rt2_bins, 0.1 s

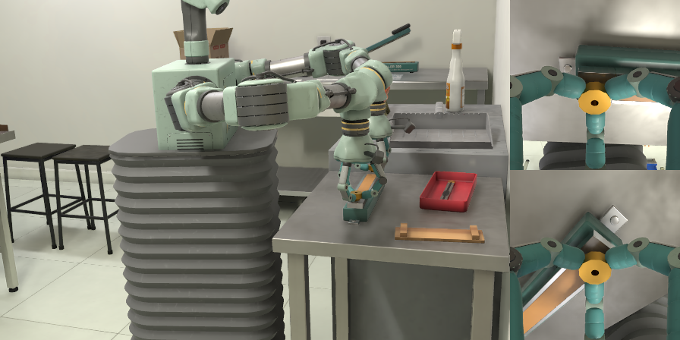R 427 -302 47, 0 0 -100, -100 2 0, 21, tips 0 -19 132, 16 9 132, -16 9 132. L 480 -67 47, 0 0 -100, 35 -94 0, 21, tips 0 18 132, 17 -8 132, -16 -9 132. Base. Camera 377 -1649 483, -12 96 -26, 99 11 -5

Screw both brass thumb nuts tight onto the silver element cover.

0 128 128 128 128 128 85 244 128 128 128 128 128 128 128 128 128 128 128 128 128 128 86 244 128 128 128 128 128 128 128 128 128 128 128 128
